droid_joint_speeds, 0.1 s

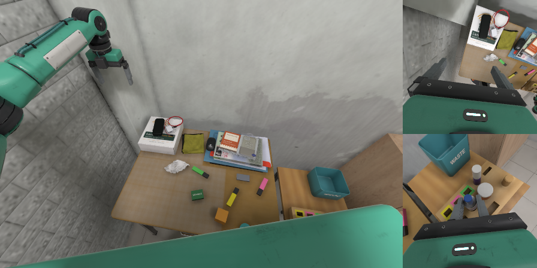R joints 27 77 -113 118 -16 -81 159, 200 -538 87, 38 -60 -70, -84 -54 0, 30. L joints 87 26 -75 56 79 -100 17, 772 246 474, 1 1 -100, -20 -98 -1, 110. Torso joints 812. Base. Head -8 50. Camera 131 -13 858, 63 -9 -77, -15 -99 0

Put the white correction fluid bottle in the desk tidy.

[-0.02, -0.02, 0.00, 0.02, -0.01, -0.04, 0.01, 0.80, 0.00, 0.00, 0.00, 0.00, 0.00, 0.00, 0.00, 0.00, 0.000, 0.000, 0.000, 0.00, 0.00, 0.00]
